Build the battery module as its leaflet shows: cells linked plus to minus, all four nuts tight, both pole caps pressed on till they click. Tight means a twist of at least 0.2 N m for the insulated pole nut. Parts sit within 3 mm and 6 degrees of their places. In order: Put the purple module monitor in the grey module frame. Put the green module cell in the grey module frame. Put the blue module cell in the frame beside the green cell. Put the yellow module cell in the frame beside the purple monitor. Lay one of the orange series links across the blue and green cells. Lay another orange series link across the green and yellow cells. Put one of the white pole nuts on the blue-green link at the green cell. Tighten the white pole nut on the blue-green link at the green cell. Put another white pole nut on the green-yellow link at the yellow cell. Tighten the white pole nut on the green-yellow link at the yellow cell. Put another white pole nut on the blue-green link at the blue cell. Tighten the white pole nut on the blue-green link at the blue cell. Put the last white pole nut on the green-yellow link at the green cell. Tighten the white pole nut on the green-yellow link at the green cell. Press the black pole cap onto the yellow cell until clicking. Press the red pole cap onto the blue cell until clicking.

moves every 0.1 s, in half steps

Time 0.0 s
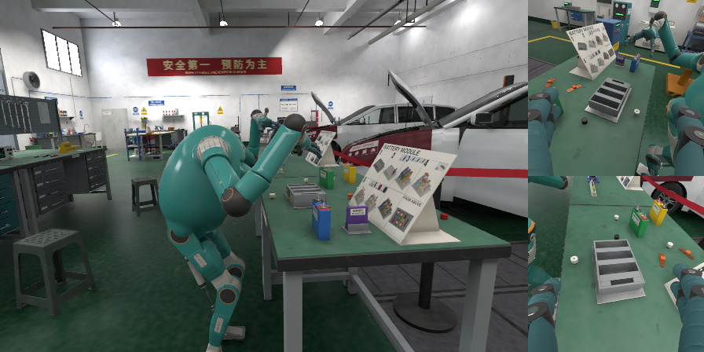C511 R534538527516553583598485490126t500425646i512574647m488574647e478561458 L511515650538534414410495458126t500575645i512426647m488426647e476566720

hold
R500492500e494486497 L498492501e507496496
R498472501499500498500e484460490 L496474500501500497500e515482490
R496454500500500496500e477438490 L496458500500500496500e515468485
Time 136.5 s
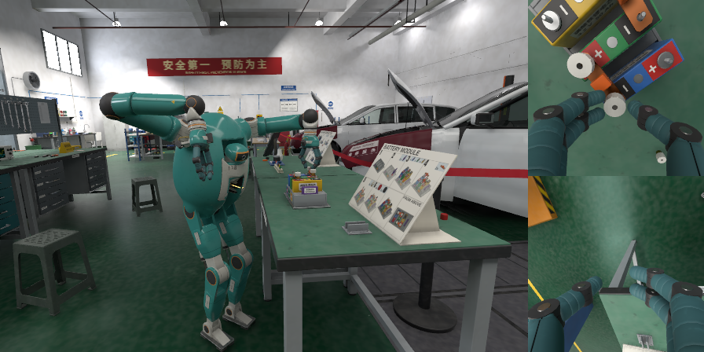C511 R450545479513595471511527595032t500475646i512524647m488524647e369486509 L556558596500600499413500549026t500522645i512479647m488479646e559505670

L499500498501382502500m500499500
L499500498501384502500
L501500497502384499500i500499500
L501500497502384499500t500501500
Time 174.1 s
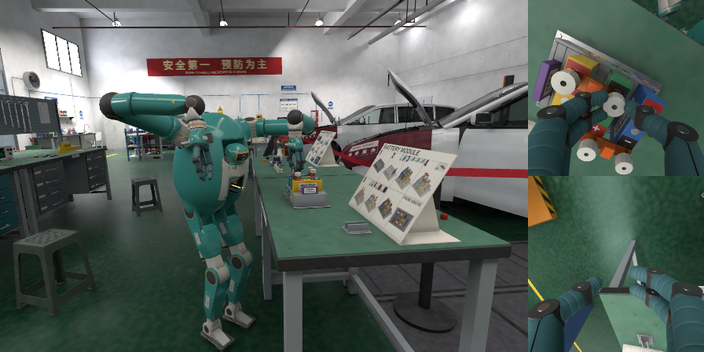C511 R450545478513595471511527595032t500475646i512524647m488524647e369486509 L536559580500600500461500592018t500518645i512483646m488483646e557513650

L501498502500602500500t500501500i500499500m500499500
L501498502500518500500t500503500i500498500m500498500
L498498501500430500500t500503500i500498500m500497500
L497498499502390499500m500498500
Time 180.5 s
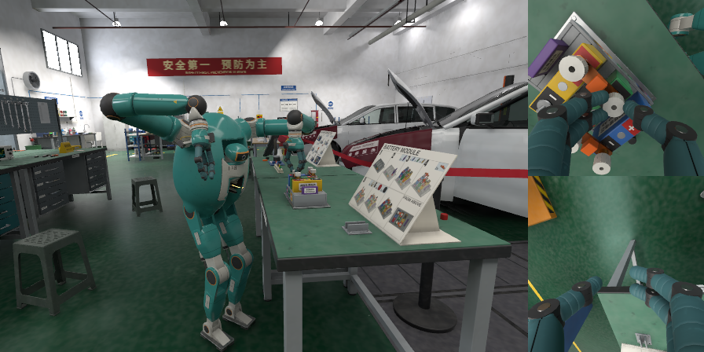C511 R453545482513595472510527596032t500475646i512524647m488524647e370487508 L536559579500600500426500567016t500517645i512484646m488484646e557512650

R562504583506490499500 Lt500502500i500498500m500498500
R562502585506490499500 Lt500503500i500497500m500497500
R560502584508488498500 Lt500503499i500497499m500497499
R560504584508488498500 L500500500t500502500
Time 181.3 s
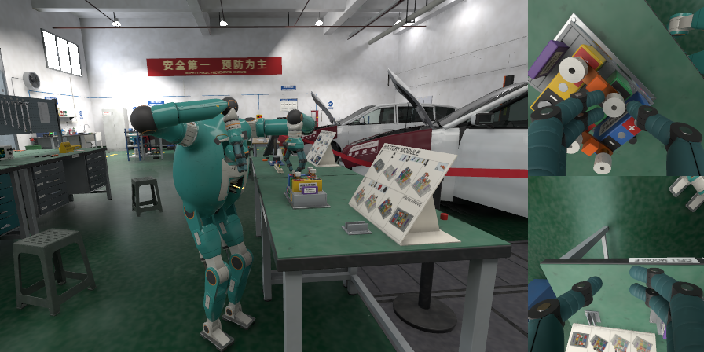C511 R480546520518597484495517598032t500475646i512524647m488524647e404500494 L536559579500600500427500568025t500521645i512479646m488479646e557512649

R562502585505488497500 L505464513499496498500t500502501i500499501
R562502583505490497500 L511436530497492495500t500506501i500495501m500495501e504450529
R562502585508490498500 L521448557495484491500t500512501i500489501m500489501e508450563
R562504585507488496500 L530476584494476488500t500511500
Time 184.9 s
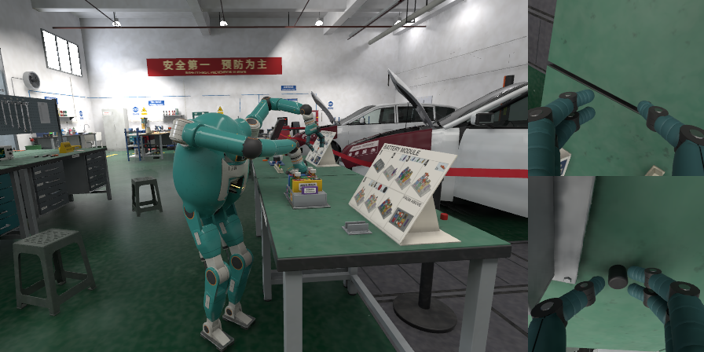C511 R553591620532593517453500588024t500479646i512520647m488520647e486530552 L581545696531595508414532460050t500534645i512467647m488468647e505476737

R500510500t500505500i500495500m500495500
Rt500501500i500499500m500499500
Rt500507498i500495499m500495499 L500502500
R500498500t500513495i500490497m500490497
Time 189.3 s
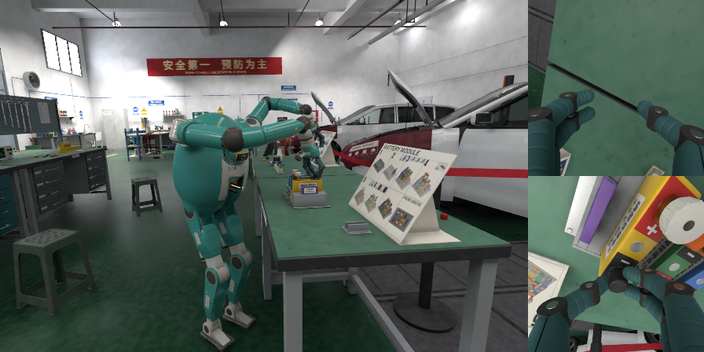C511 R556564565527593524439498579014t500484645i512516646m488516646e472520522 L580545696531595508414532460050t500534645i512467647m488468647e505476737

Rt500520490i500483493m500483493
Rt500522489m500482493
Ri500482493
Rt500521491i500483494m500483494
R500510500t500515494i500487496m500488496
R500502500t500512495i500490497m500490497
R500498500t500509497i500492498m500492498
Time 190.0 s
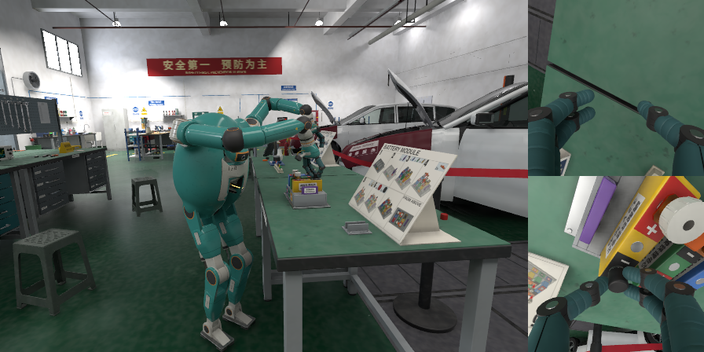C511 R556563565527593524439498579015t500484645i512516646m488516646e472520523 L580545696531595508414532460050t500534645i512467647m488468647e505476737

R500492500t500508497i500493498m500493498
Rt500507498i500494498m500494498
Rt500504499i500496499m500496499
hold
hold
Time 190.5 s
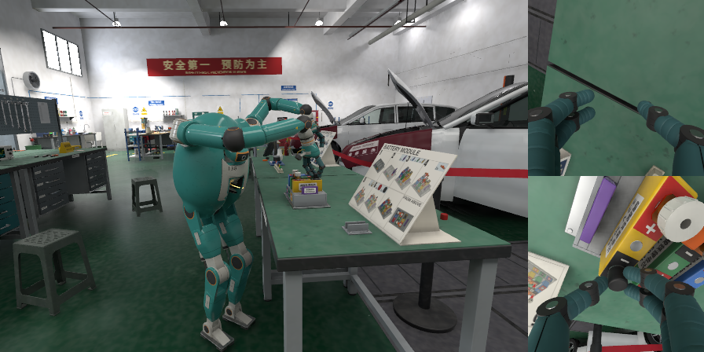C511 R556563565527594523439498579017t500483646i512517647m488517647e472519523 L581545696531595508414532460050t500534645i512467647m488468647e504476737

Rt500504499i500497499m500497499
R500498500t500501499i500499499m500499499
Rt500499500i500501500m500501500
Rt500498500i500502500m500502500
Rt500497500i500503500m500503500
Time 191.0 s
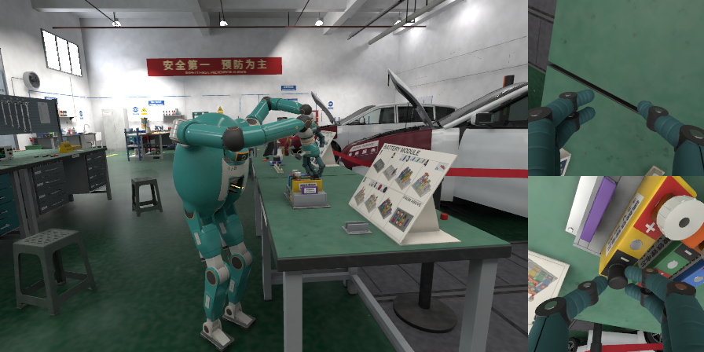C511 R556562565527593523439498579020t500481646i512518647m488518647e472519523 L580545696531595508414532460050t500534645i512467647m488468647e504476737

R499496498t500495500i500504500m500505500
R493462495501502502500i500504500
R483428484499508503500
R461440460498520505500t500497500i500502500m500502500
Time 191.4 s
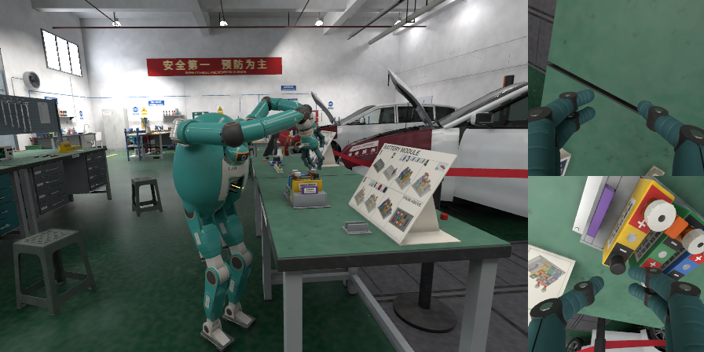C511 R554552562527594522442498582029t500477646i512522647m488523647e471515521 L581545696531595508414532460050t500534645i512467647m488468647e505476737

R439474435498530510500
R428492423498536510500e437488440
R427490421497536508500
R428490423497536508500
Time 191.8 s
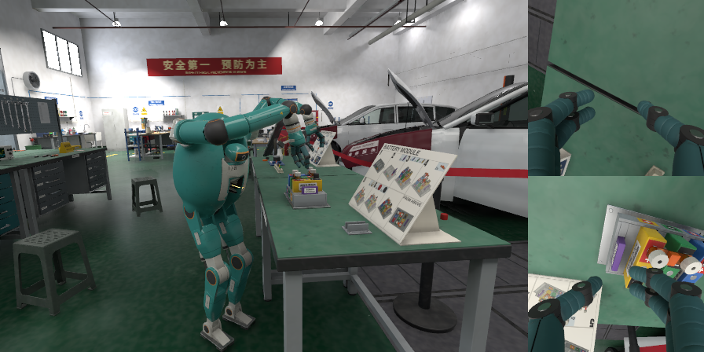C511 R538549545526596513467497594031t500475646i512523647m488523647e458511509 L581545696531595508414532460050t500534645i512467647m488468647e505476737

R429492424499536507500
R429490424499536507500
R429490424498536505500
R429490424496538505500
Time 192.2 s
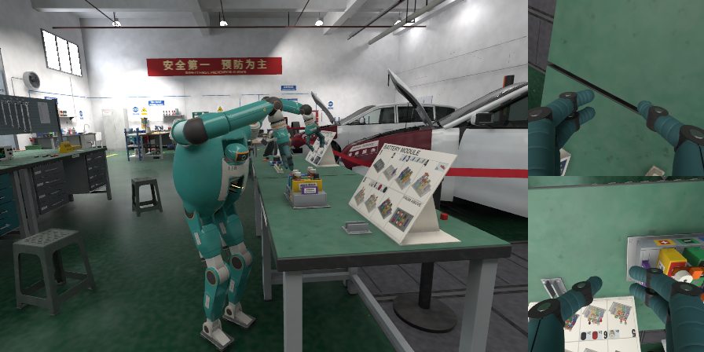C511 R522547528525597504494497600031t500475646i512523647m488523647e442510500 L581545696531595508414532460050t500534645i512467647m488468647e505476737

R428492423496538505500e423480473
R428492423497536504500
R429494424497536504500
R429494424496538502500
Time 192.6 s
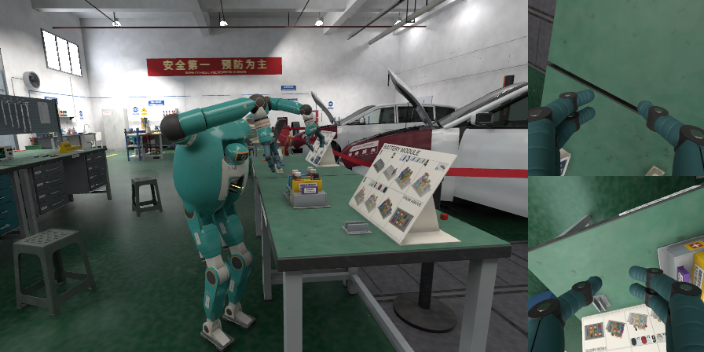C511 R506545511523597495523500597031t500475646i512523647m488523647e425506495 L580545696531595508414532460050t500534645i512467647m488468647e505476737

R429494424497538499500
R428494423497536499500
R429496424497536499500
R429496424495538498500
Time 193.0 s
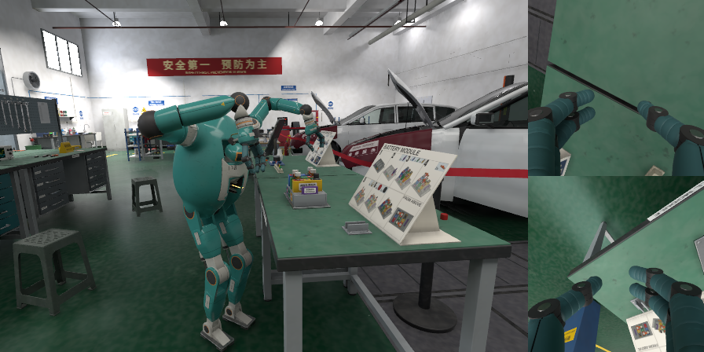C511 R490544494521597486550502587031t500475646i512523647m488523647e407503493 L580545696531595508414532460050t500534645i512467647m488468647e505476737

R430496422494538497500
R430498422495536496500e426474514
R428498423497536495500
R429496424496536493500
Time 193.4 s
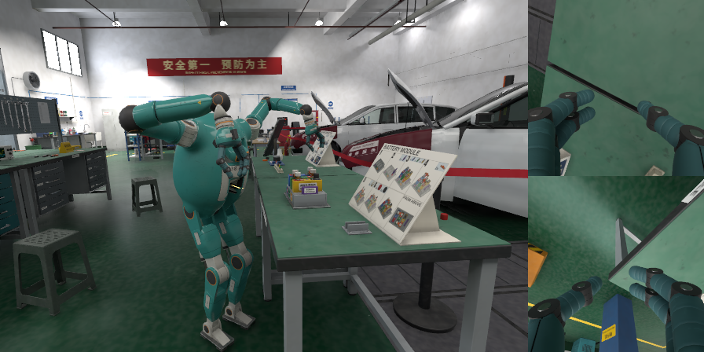C511 R474543476520595477572502569031t500475646i512523647m488523647e391498496 L581545696531595508414532460050t500534645i512467647m488468647e505476737

R429496424494536492500
R432508427495534494500
R442518436496530493500
R463514460497518495500
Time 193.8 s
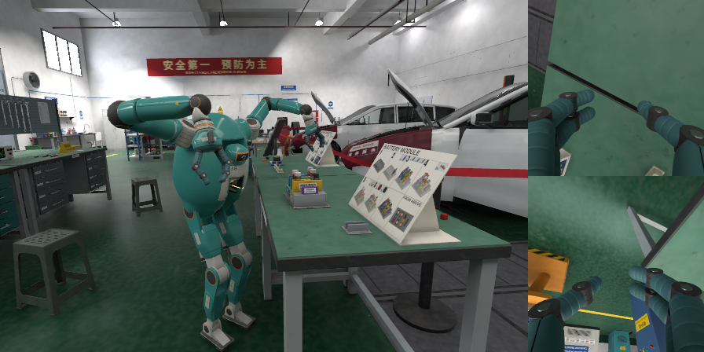C511 R460545461518593469587499550031t500475646i512523647m488523647e379494501 L580545696531595508414532460050t500534645i512467647m488468647e504476737

hold
hold
hold
hold
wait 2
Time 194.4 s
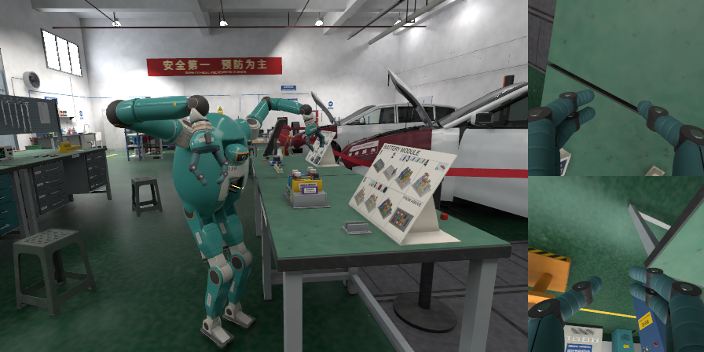C511 R460546461519593469587499550031t500475646i512523647m488523647e377493502 L580545696531595508414532460050t500534645i512467647m488468647e504476737

B501498500
B502496500
B504494501
B505492501
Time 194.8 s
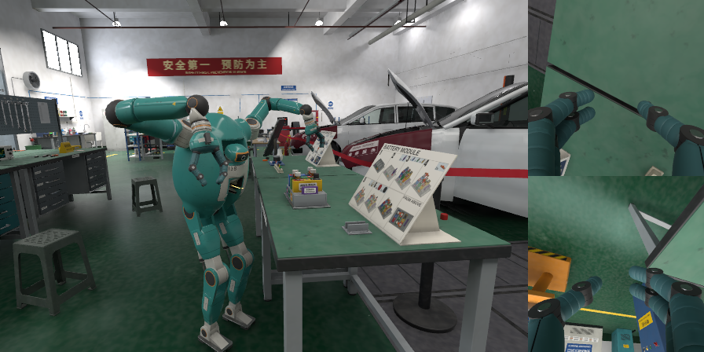C511 R460545459519593469587499550031t500475646i512523647m488523647e377493500 L580545695531595508414532460050t500534645i512467647m488468647e504476735

B506490502
B506488502
B507486502
B509484502
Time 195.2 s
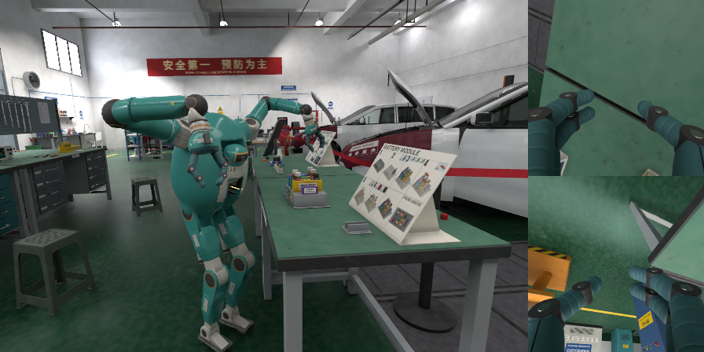C511 R460545454519593469586499550031t500475646i512523647m488523647e377493494 L579545690531595508414532460050t500534645i512467647m488468647e503476730

B510482503
B511480503
B512478503
B513476504
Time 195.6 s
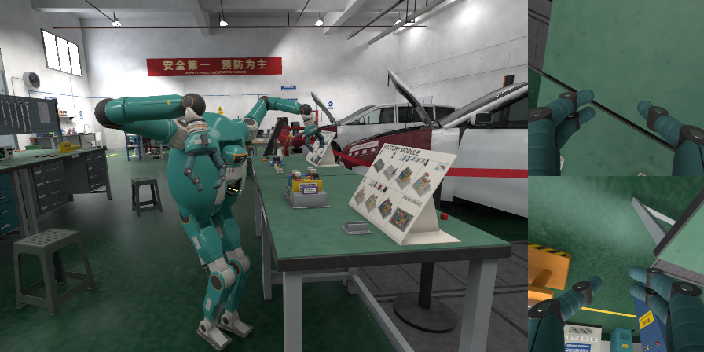C511 R461545444519593469586499551031t500475646i512523647m488523647e377493484 L577545681531595508415532459050t500534645i512467647m488468647e501476720

B513475504
B514474504
B515472504
B516470504
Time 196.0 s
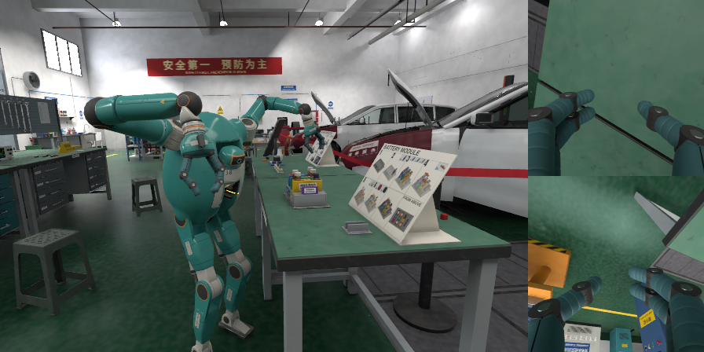C511 R461545431519593469585499552031t500475646i512523647m488523647e378493470 L575545670531595509415532458050t500534645i512467647m488468647e498476708

B517469505
B518468505
B518467505
B518466505
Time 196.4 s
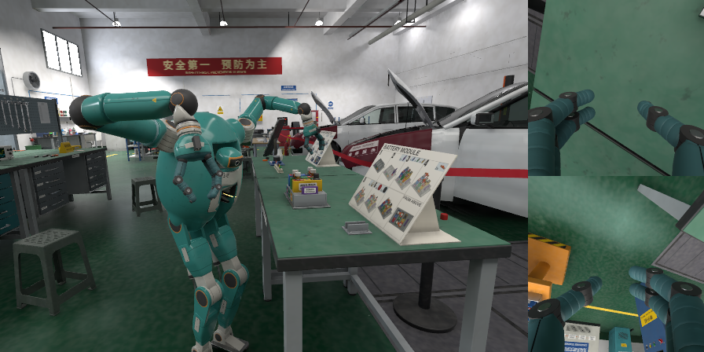C511 R462546415520593470585499553031t500475646i512523647m488523647e378493453 L572545656531595509416532456050t500534645i512467647m488468647e495476693

B519465505
B520464505
B520463506
B521462506
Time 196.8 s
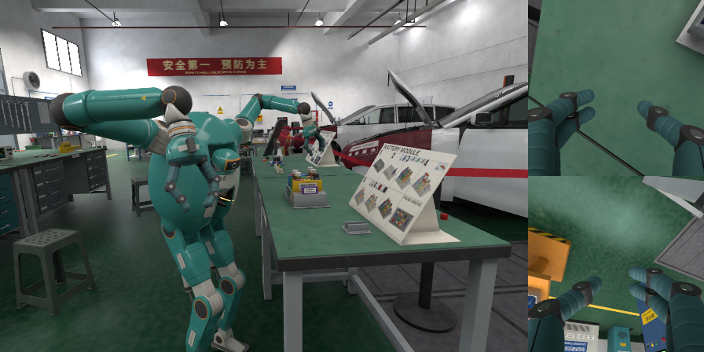C511 R463546398520593470584499555031t500475646i512523647m488523647e379493434 L570545640531595510416532455050t500534645i512467647m488468647e491476676

B521462506
B521461506
B521460506
B522460506
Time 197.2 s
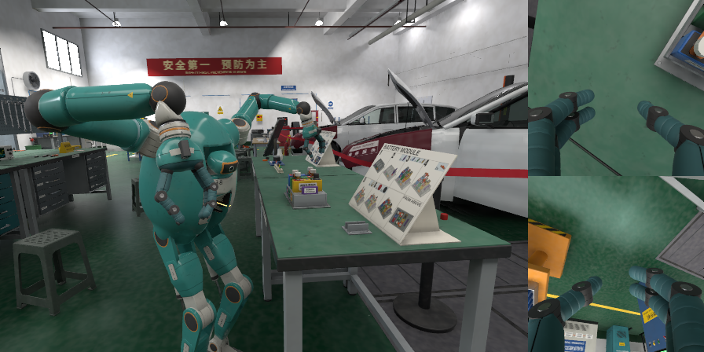C511 R465546379521593470583499556031t500475646i512523647m488523647e380493413 L567545623531595510417532454050t500534645i512467647m488468647e488476657

B522461506
B522461506
B522460506
B521460506
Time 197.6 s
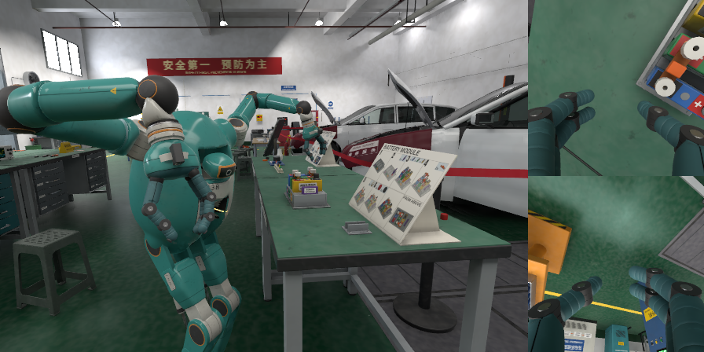C511 R468545360521593471582500558031t500475646i512523647m488523647e381493392 L565545606530595511418532452050t500534645i512467647m488468647e485476638

B521460506
B521460506
B521461506
B521463506
